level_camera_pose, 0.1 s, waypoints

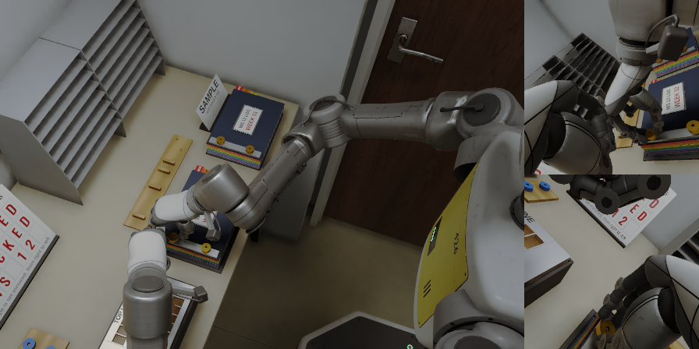R -121 1060 557, 0 100 1, -100 0 9, 16, tips 16 34 134, 27 66 136, 6 67 135, -12 47 60. L -135 968 458, -5 96 26, 20 27 -94, 0, tips 25 -68 93, 24 -58 110, 6 -43 69, -11 -41 63. Base. Camera 1128, 6 82 57, 100 -8 0
R470765389500600501400500509016t500500500i500500500m500500500r500500500 L466742364495596526520527406000t500500500i500500500m500500500r500500500 B500500500

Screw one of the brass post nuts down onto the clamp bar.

R470765390500600500409500458020t500497500i500504500m500503499 L466742365494596527521527406000t498505511i499508466m500500501 B501500500
